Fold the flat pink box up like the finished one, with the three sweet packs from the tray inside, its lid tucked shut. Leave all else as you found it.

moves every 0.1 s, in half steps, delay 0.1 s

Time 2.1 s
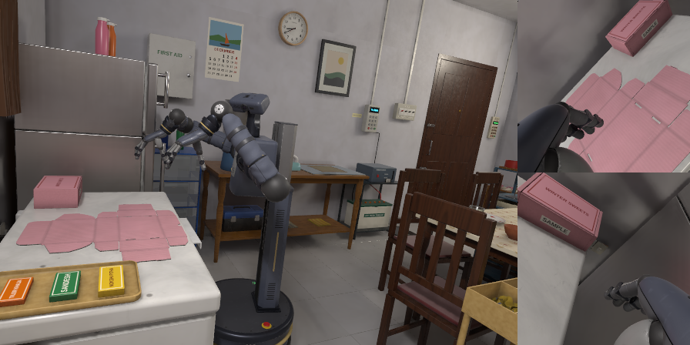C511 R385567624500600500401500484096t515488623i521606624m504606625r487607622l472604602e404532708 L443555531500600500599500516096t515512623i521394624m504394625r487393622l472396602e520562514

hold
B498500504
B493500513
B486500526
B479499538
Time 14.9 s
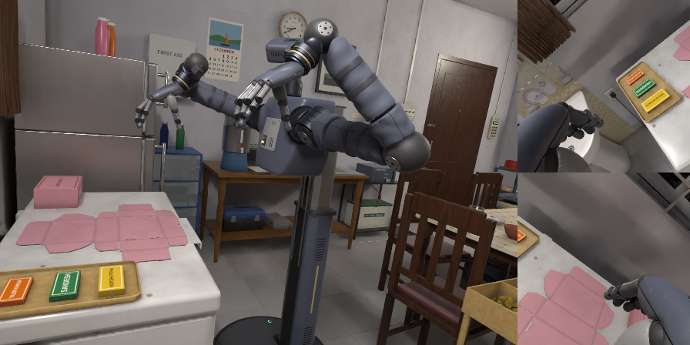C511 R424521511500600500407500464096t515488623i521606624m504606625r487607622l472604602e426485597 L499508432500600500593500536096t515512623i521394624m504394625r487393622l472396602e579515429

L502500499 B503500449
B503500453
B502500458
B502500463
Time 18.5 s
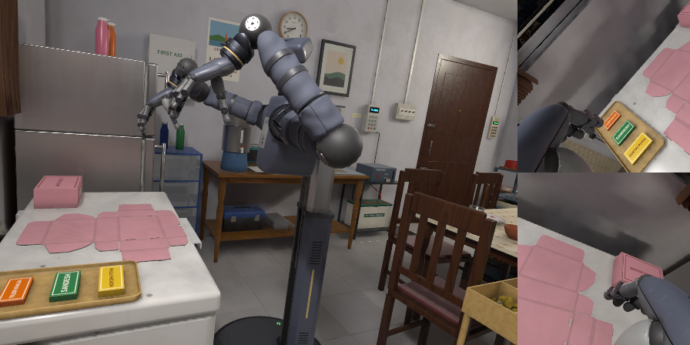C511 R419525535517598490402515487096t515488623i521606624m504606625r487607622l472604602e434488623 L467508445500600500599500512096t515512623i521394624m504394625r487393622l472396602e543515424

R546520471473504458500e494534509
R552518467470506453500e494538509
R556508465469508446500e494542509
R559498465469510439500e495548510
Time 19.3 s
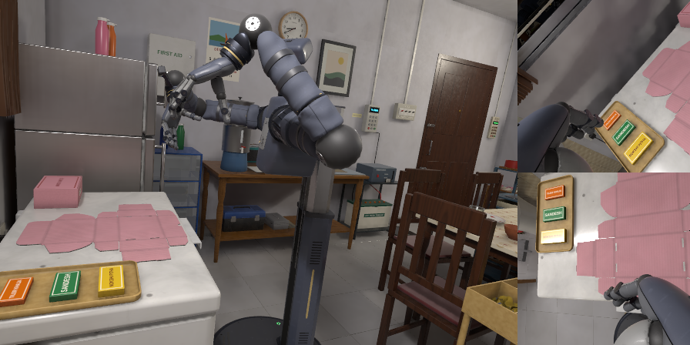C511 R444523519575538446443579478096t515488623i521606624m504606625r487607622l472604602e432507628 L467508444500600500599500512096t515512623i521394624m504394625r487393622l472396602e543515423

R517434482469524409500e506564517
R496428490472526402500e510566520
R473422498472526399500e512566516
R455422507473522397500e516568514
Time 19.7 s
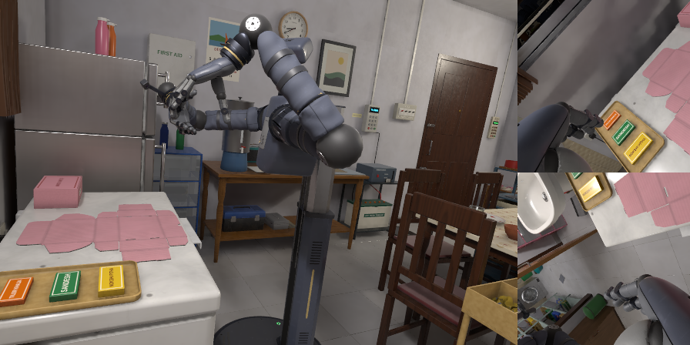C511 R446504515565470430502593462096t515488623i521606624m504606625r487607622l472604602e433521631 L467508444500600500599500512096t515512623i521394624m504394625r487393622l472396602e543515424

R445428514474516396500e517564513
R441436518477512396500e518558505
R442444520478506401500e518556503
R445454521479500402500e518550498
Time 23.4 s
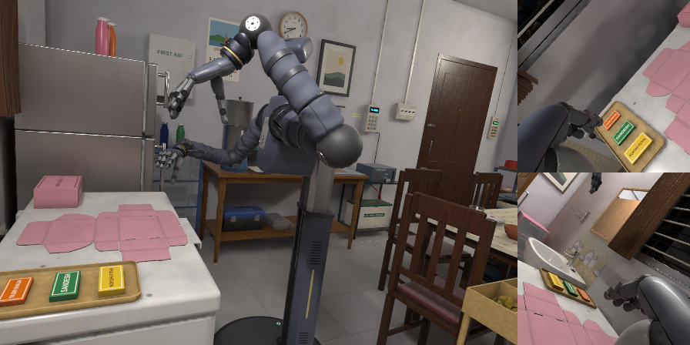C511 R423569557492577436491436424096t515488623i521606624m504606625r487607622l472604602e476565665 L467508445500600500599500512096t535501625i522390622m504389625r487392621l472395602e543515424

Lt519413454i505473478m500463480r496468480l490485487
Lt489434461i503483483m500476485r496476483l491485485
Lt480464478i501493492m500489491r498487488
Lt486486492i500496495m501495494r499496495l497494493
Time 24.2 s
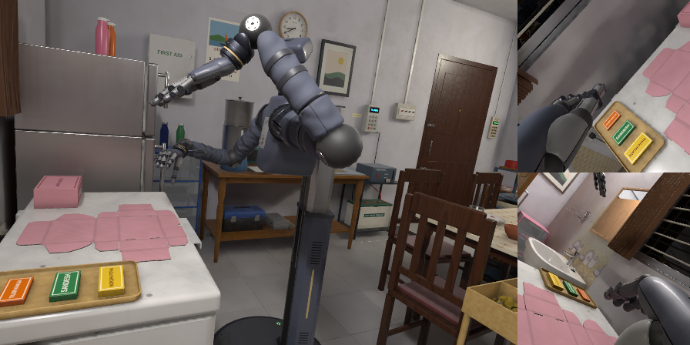C511 R423569557492577436491436424096t515488623i521606624m504606625r487607622l472604602e476565665 L467508444500600500599500512028t557397574i526359601m504347602r483355598l461379588e543515424

L498508489502500499500
L499512487503502498500t501500500
L498518482t500501500e504520502
L498522478503504498500t501501500e501528502
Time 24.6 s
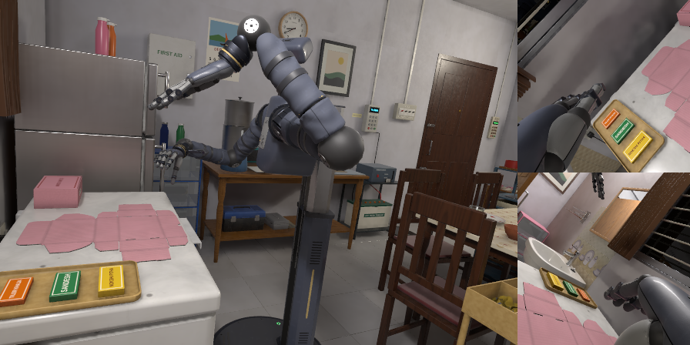C511 R423569557492577436491436424096t515488623i521606624m504606625r487607622l472604602e476565665 L466510442501600501599499511028t557396574i526359601m504346602r483355597l461380589e544516424

L496526474506504498500t496499500e502526503
L492534472506504498500t497499500e503528505
L490540473506506498500t495498500e499532506
L488544474506508498500t499499500e494536506
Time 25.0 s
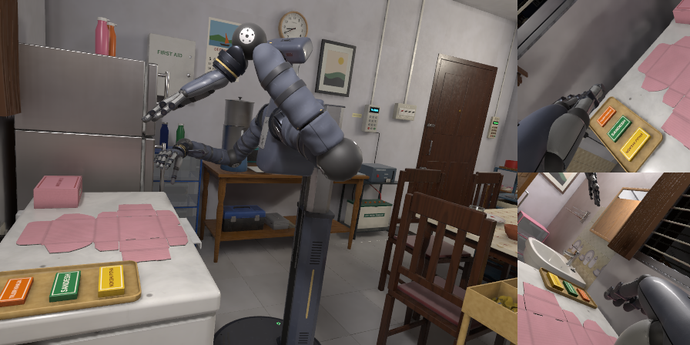C511 R423569557492577436491436424096t515488623i521606624m504606625r487607622l472604602e476565665 L465517436503600506600497508028t555396574i526359601m504346602r483355597l461380589e544522425

L487550475506510498500t502501500e495540508
L482556478508512497500t502501500e491542508
L476564484508514497500e486542509
L471568492507516500500e481550512
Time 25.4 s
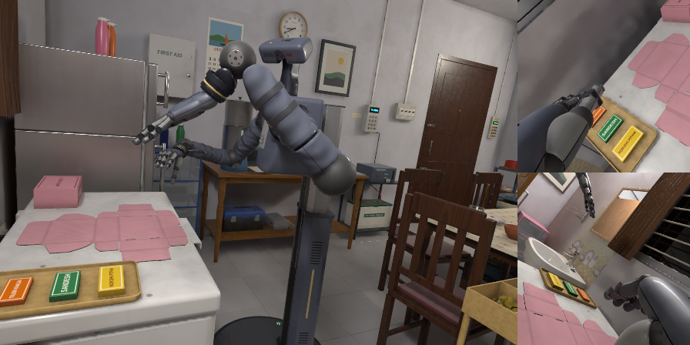C511 R423569557492577436491436424096t515488623i521606624m504606625r487607622l472604602e476565665 L462529431505599511600495499028t555396574i526359601m504346602r483355597l461380589e543531426

L467570500507518500500e472550513
L459572507507522500500e465546512
L453574515507524500500e459544514
L448572526504526500500e456544516
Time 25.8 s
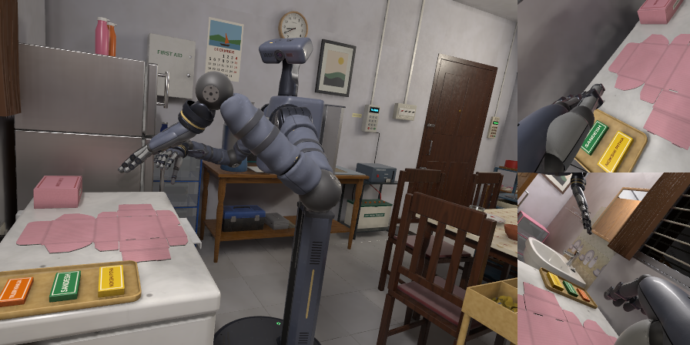C511 R423569557492577436491436424096t515488623i521606624m504606625r487607622l472604602e476565665 L454545432508598516598495483028t555396574i526359601m504346602r483355597l461380588e537541429

L444570535503528501500e450540518
L442566543502530503500e448536519
L440560552500532504500e443532519
L439556557499532503500e441526518
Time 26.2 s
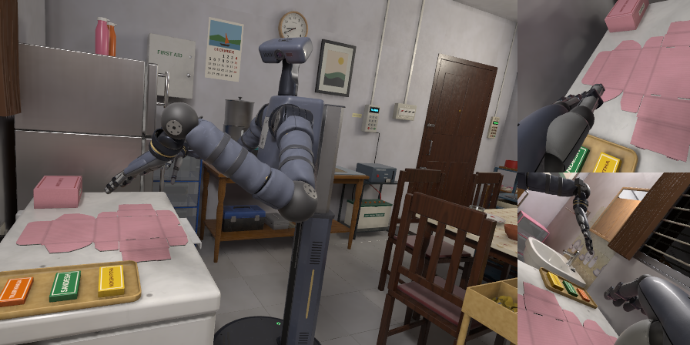C511 R423569557492577436491436424096t515488623i521606624m504606625r487607622l472604602e476565665 L441560440511598516592496461028t555396574i526359601m504346602r483355597l461380588e526549432

L438550560498532504500
L441542563494534506500
L443534564494534506500
L448530561493532507500e445502518
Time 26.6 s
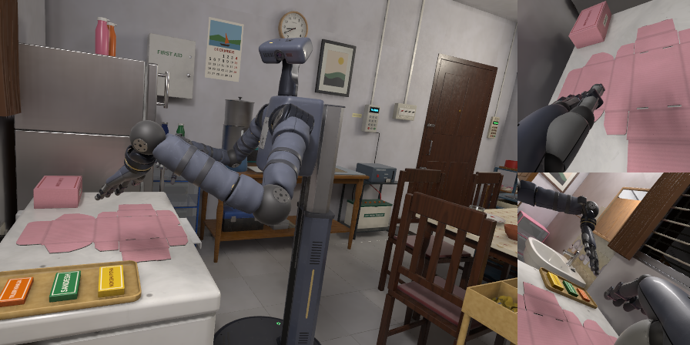C511 R423569557492577436491436424096t515488623i521606624m504606625r487607622l472604602e476565665 L427571454512599510579497439028t555396574i526359601m504346602r483355597l461379588e512554436

L455526559492530505500e450496515
L459520554492528505500e451496516
L463514550490526506500e456494516
L467512545490524506500e461492513
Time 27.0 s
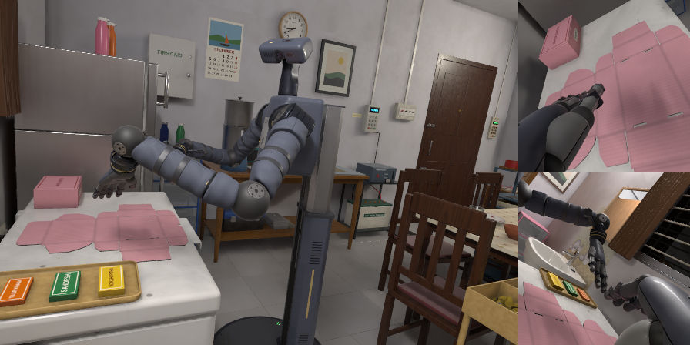C511 R423569557492577436491436424096t515488623i521606624m504606625r487607622l472604602e476565665 L417576466510599501563494422028t555396574i526359600m504346602r483355597l461379588e499554440

L472510539492520505500e465492512
L478506528493516504500e471492511
L482504523495514503500e475492509
L487504517495510503500e483496506
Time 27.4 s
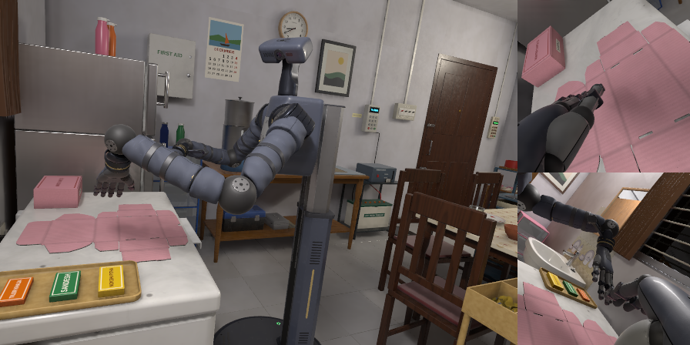C511 R423569557492577436491436424096t515488623i521606624m504606625r487607622l472604602e476565665 L411578473506600493551491414028t555396574i526359600m504346602r483355597l460379588e491552443

L493502511497506502500e490498504
L497500507e496498500
hold
hold
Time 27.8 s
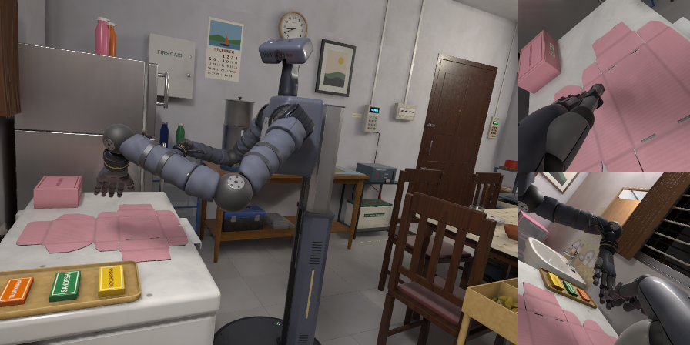C511 R423569557492577436491436424096t515488623i521606624m504606625r487607622l472604602e476565665 L409579475505599491547489412028t555396574i526359600m504346602r483355597l460379588e489551444

Ll500498497
hold
L497514502
L491544508
L484566515500502500500
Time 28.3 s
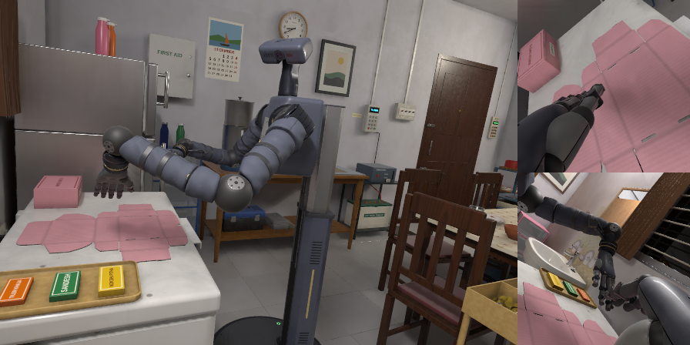C511 R423569557492577436491436424096t515488623i521606624m504606625r487607622l472604602e476565665 L409581476505599491547490413028t555396574i526359600m504346602r483355597l461379588e489552444

L474568519
L471564521
L469560522
L477546519
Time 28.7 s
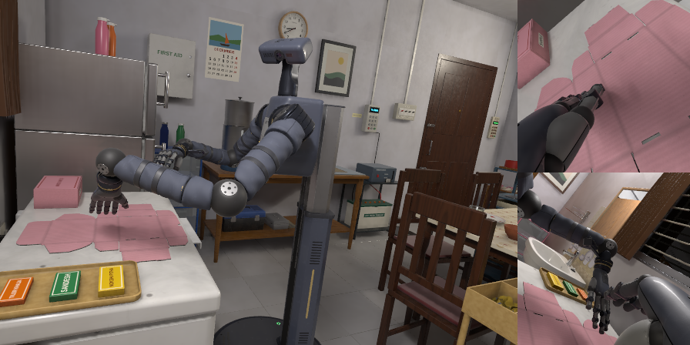C511 R423569557492577436491436424096t515488623i521606624m504606625r487607622l472604602e476565665 L403596480505599491547489412029t555396574i526359600m504346602r483355597l461379588e486557450

L489522509
hold
hold
hold
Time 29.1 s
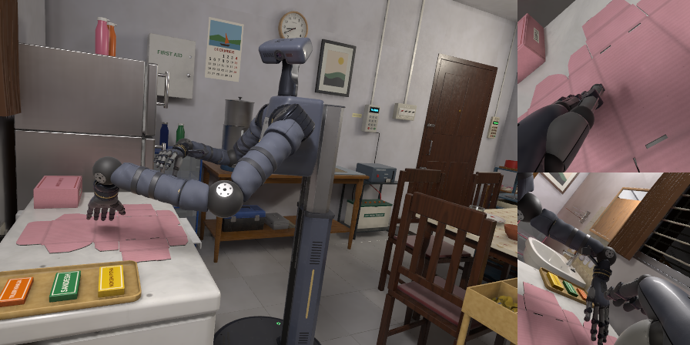C511 R423569557492577436491436424096t515488623i521606624m504606625r487607622l472604602e476565665 L401601482505599491547489412029t555396574i526359600m504346602r483355597l461379588e484558453

hold
Ll499498497
Le500510512
L500500500e500522526
Le499528532
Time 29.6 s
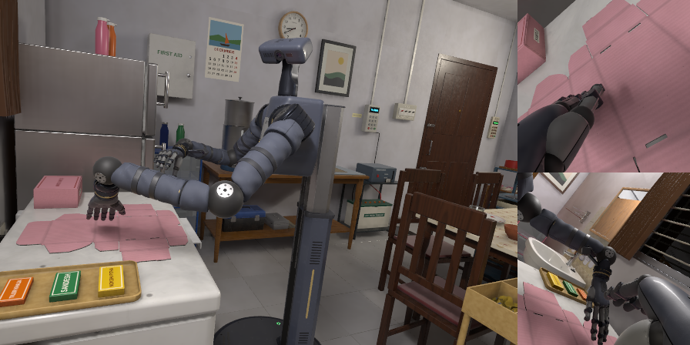C511 R423569557492577436491436424096t515488623i521606624m504606625r487607622l472604602e476565665 L401600482505599491547490412029t555396574i526359600m504346602r483355597l461379588e484559454

Le497528533
Le496522528
hold
hold
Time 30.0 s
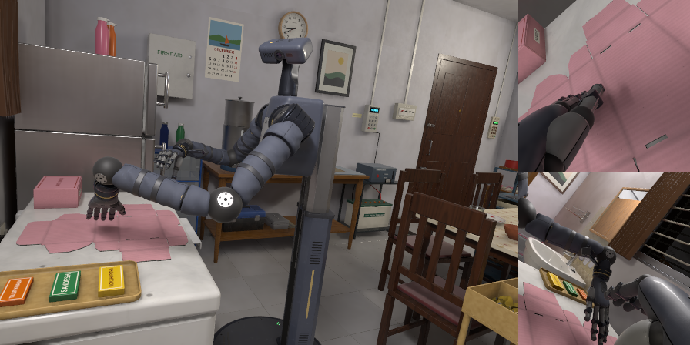C511 R423569557492577436491436424096t515488623i521606624m504606625r487607622l472604602e476565665 L400600482505599491547490412029t555396574i526359600m504346602r483355597l460379588e483565461

hold
Re505508492
Re515530474
R502500499e524548456
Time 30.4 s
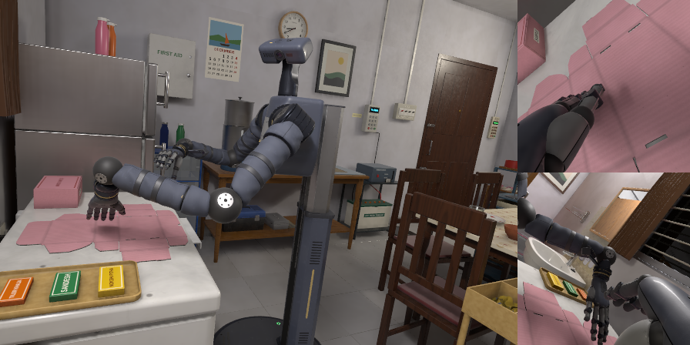C511 R423569557492577436491436424096t515488623i521606624m504606625r487607622l472604602e476566664 L401600482505599491547490412029t555396574i526359600m504346602r483355597l460379588e483565461

Re528552447
Re527550441
Re525548435
Re525544430
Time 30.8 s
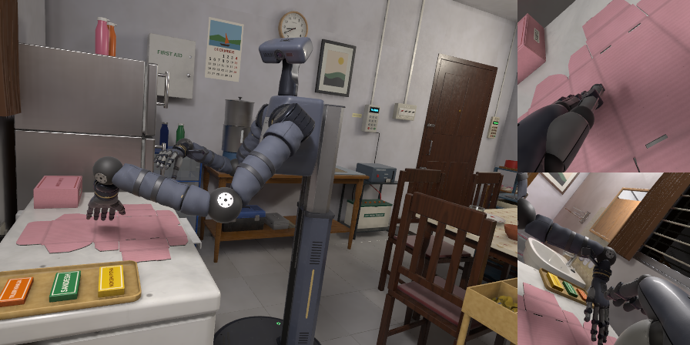C511 R423569557492576436491436424096t515488623i521606624m504606625r487607622l472604602e482577653 L401600482505599491547490412029t555396574i526359600m504346602r483355597l460379588e483565461

Re521538425
Re521534421
Re514524437
hold
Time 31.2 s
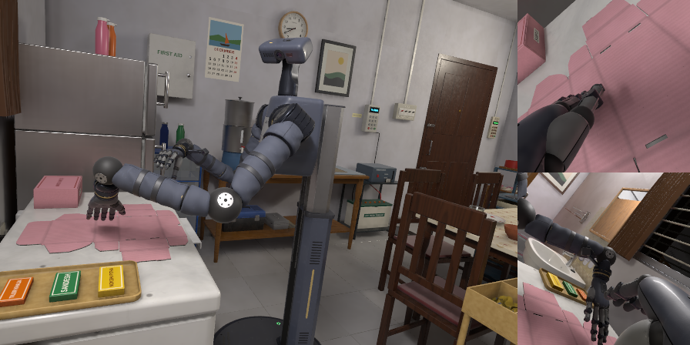C511 R423569557492576436491436424096t515488623i521606624m504606625r487607622l472604602e488586637 L401600482505599491547490412029t555396574i526359600m504346602r483355597l460379588e483565461

hold
hold
hold
R525504503496504500500 L504520495
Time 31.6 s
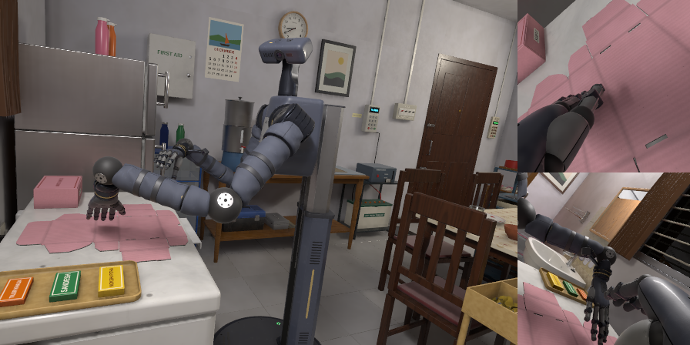C511 R423569557492577436491436424096t515488623i521606624m504606625r487607622l472604602e488587633 L401600482505599491547490412029t555396574i526359600m504346602r483355597l460379588e483565461

R549510507489508502500 L508540490
R560514509488508503500 L510538486
R560512509488508503500e592514496 L509524485
R557512509488508503500 L508520486
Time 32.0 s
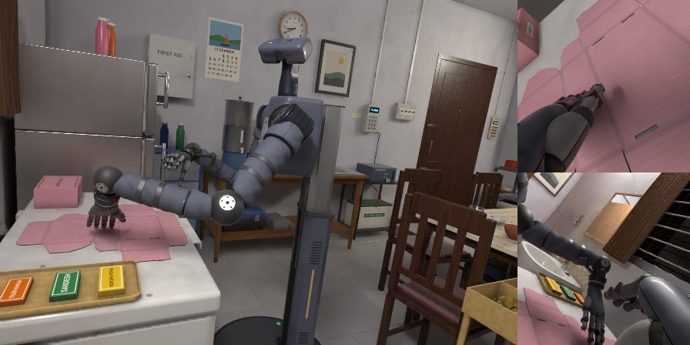C511 R431571558488573432488431428096t515488623i521606624m504606625r487607622l472604602e501589635 L402607480505599491547490412029t555396574i526359600m504346602r483355597l460379588e485566461

R556514507488508503500 L510520489
R556516510488508503500e589490522 L523516502499502498500
R557514509488508503500e586484528 L538512516496504498500i501499498m501504505
R557514509488508503500 L545510526496506498500m502505506
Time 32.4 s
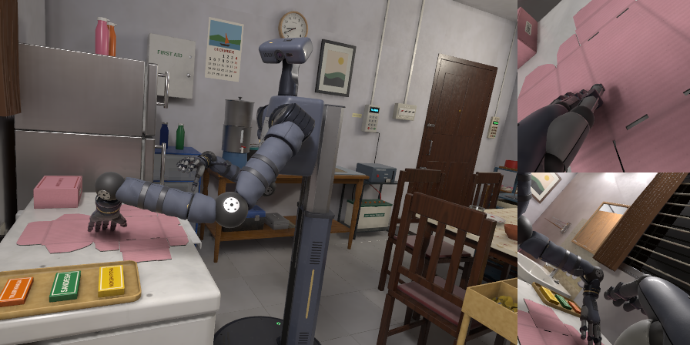C511 R444574560482565426486424436096t515488623i521606624m504606625r487607622l472604602e522590636 L404609479504600492546492412032t555396574i525357598m503342597r482355597l460379588e488568460

R555516505488508503500 L544510529496506498500m503505507
R549524502489506502500e581474501 L543510527497508495500i503499498m503506507l500498497
R542532499489506502500e566472511 L543510527497508495500i503499498m503507508
R532540494491506501500e553478502 L543510527495508496500i503499497m504506507
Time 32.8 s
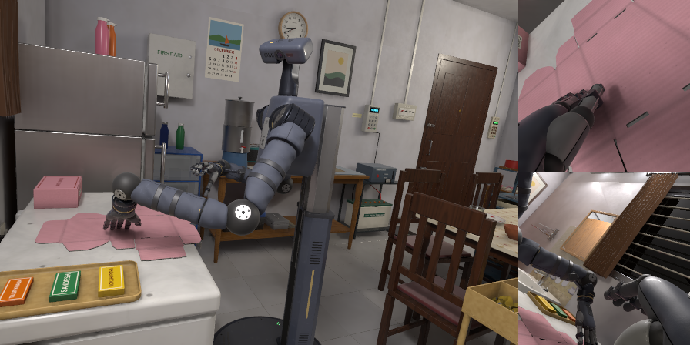C511 R456577562476558422484418444096t515488623i521606624m504606625r487607622l472604602e541585637 L413609484502600493543492410031t555396574i525357598m503343597r483355597l460379587e496571459

R522544491494506502500e537484498 L544510529i503499497m504508509
R518546487494506502500e523488502 L546510528494508494500i502499496
R515548486494504502500e515490505 L541510524494508494500i502499495m504509510
R513548487496504500500e509494504 L524514511i501500497m505509510
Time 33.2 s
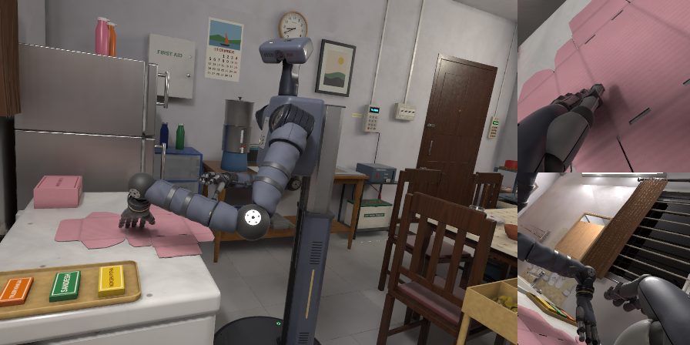C511 R462587560471553420482415450096t515488623i521606624m504606625r487607622l472604602e550581638 L422609490502600493540493409031t555396574i528356597m503344598r483355597l461379588e503574458

R512542490497504502500e507496503 L509518499i499500501
R507526493e504498502 L502516496i498501503m506510511
R501510497500502500500e501498502 L503514498i498502504
Li499499500r499501501
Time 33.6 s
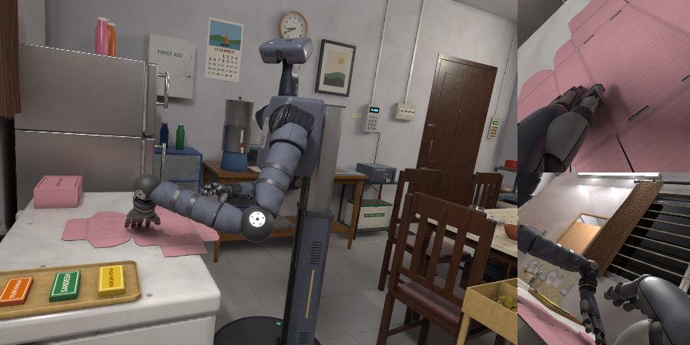C511 R465595557468550419482413453096t515488623i521606624m504606625r487607622l472604602e552580638 L424610491501600494539494408032t555396574i528356595m503343597r483354596l461379588e505575458

Li499500500m505512513
R497500499500498500500 Li499501501m506512513r499501502
R481506496500492500500 Lm506513514
R464512492500486500500 Li500501502
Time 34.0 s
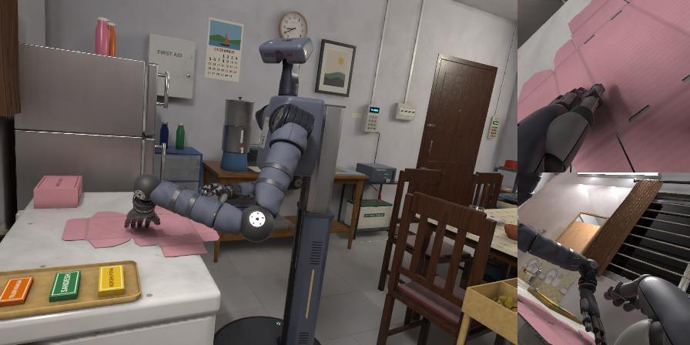C511 R464595557468550419482413453096t515488623i521606624m504606625r487607622l472604602e552580638 L424610491501600494539494408032t555396574i527356596m504343597r483355597l461379588e505574458

R460510490500488500500 Lm506514515r499502502
R465506486502492499500 Lr499503503
R473502484 Li500500499m506515516r499502502
R476498484 Li500501500m505516516r499500500
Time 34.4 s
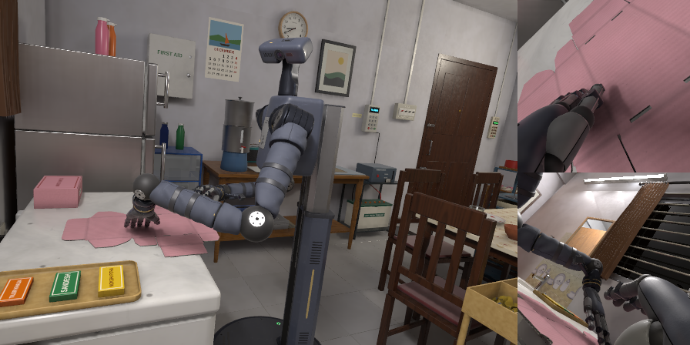C511 R457597555475550417486413452096t515488623i521606624m504606625r487607622l472604602e540585639 L424610492501600494539494408031t555396574i527356597m504344598r482355598l461379588e505574458

R485482491500498500500 Li500500499m505517516
R492464495498494501500 Li500500501m506516516r500500499
R491452494498492501500t496504501 Li500499500m506517516
R486446492500488500500t495505501 Lm506518517
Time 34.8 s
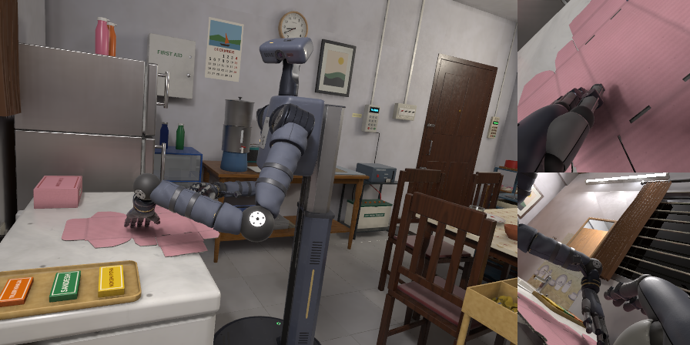C511 R454594553477550417487414452096t518484622i521606624m504606625r487607622l472604602e535586639 L424610492501600494539494408031t555396574i527356596m504345600r482356598l461379587e505575458

R478436488500484500500
R469428484498482501500t494506502
R462426481499482503500t493507502 Lm506519517
R458428479499480503500t492508502 Lm507519517
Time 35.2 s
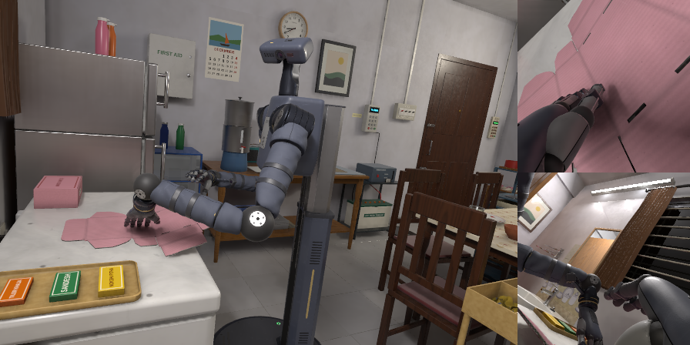C511 R451580551487551415491414450096t519484622i521606624m504606625r487607622l472604602e523587644 L424609492501600494540494408031t555396574i527356597m503345600r482356597l461379587e505575458

R455434477498480501500t491508502
R452440476498482501500t493505501 Lm508518516
R454446479498484501500
R457454480498486501500 Lm508519517
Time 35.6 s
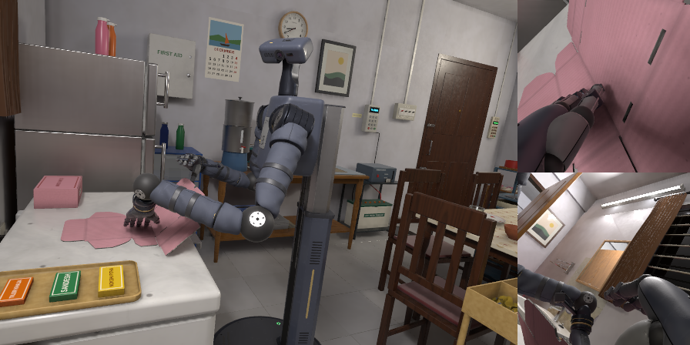C511 R442565547498551414499414449096t512491624i521606624m504606625r487607622l472604602e501587643 L423609492500600495540495408030t555396574i527356597m503346601r482356597l461378587e505575458

R457458480498486501500t499500500
R463466483500486500500t500499500 Ll499498497
R499500503506488501500
R539536525510490501500t501499500 Lt502501500m508519517
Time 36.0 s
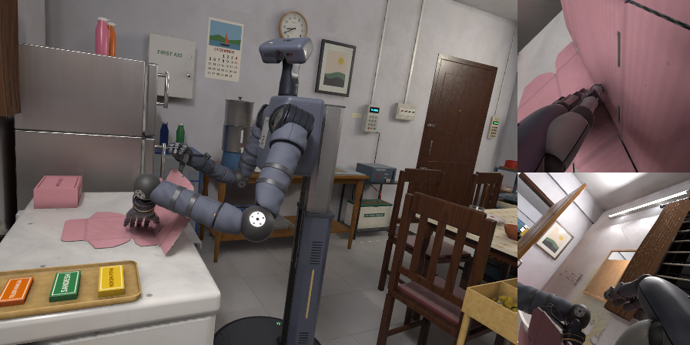C511 R434556543508550414504414450096t512490624i521606624m504606625r487607622l472604602e485584637 L423609491500600495540495408030t555396574i527356597m504346601r482356597l461378587e505575458

R555554534511490503500t501498499 Lt501500500
R551558532511490503500t501498499 Lm507520517
R542562530513492501500
R535562530515494502500t501500500
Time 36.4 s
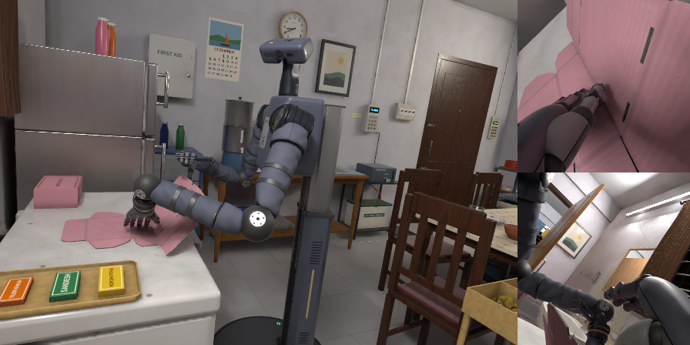C511 R444566549513557419510418444096t514488623i521606624m504606625r487607622l472604602e492584645 L423609492501600495540495409030t556396574i527356597m505346602r482356597l460379587e505575458

R520546547522496505500
R503528564529498505500t501499500
R489510576532498506500
R479498575534500505500 Lm506519517
